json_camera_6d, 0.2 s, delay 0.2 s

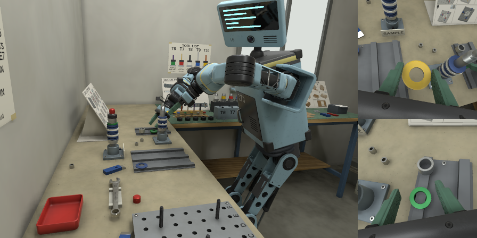R -150 31 1415, -60 76 -23, -59 -23 78, 61. L -35 -41 1149, -73 63 25, 12 -25 96, 48. Base. Camera 463, 4 -97 -26
{"right": {"position": [-0.150, 0.031, 1.415], "rotation": [-0.539, -0.603, -0.588, -0.589, -0.229, 0.775], "gripper": 0.061}, "left": {"position": [-0.035, -0.041, 1.149], "rotation": [-0.672, -0.732, -0.110, 0.116, -0.251, 0.961], "gripper": 0.048}, "base": [0.000, 0.000, 0.000]}

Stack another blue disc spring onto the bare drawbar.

{"right": {"position": [-0.150, 0.030, 1.415], "rotation": [-0.538, -0.604, -0.588, -0.588, -0.231, 0.775], "gripper": 0.061}, "left": {"position": [-0.067, -0.100, 1.215], "rotation": [-0.671, -0.733, -0.110, 0.117, -0.252, 0.961], "gripper": 0.035}, "base": [0.000, 0.000, 0.000]}
